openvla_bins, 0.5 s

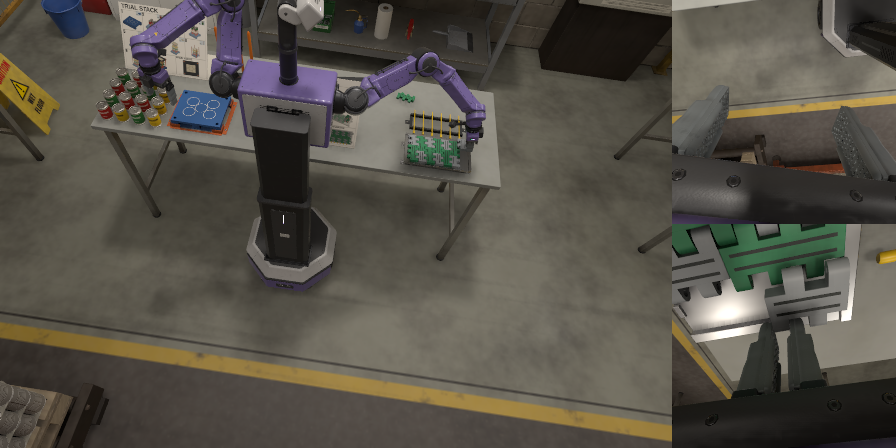R 605 -347 1919, 15 52 84, 13 -85 50, 13. L -651 -477 1582, -7 50 86, 91 39 -15, 94. Base. Camera 1525, 7 -50 -86

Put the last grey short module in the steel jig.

137 131 131 128 127 127 0 128 128 128 128 128 128 255 128 128 128
